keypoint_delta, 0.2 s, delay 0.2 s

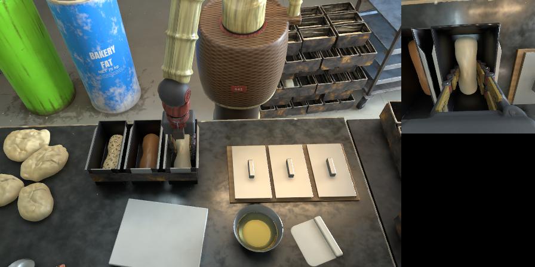R -95 897 612, 0 100 1, 100 0 -1, 42. Camera 946, -3 80 60, 100 4 0

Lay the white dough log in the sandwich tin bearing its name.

R500500500495500500505500500
